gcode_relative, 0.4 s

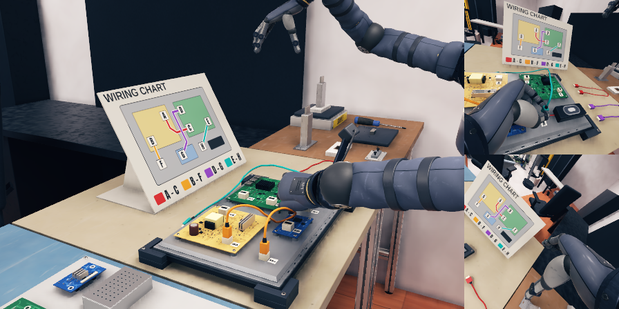R 605 -165 340, 0 0 -100, 100 0 0, 96, tips 15 -12 123, 21 106 124, 4 106 125, -13 107 122, -28 104 102. L 460 244 71, -14 -77 -62, -98 21 -5, 2, tips 16 -34 125, 16 -57 126, 7 -45 62, -10 -43 56, -22 -42 51. Camera 383 1068 425, 26 -91 -31, -96 -28 0

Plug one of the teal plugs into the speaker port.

T1 G91 G1 X0.0 Y0.3 Z0.0
T2 G91 G1 X-0.2 Y0.1 Z-3.2 A0.0 B0.0 C0.0 S0.5
T2 M100 (thumb) 0.2 -8.8 -4.3
T2 M100 (index) 2.0 8.9 -5.4
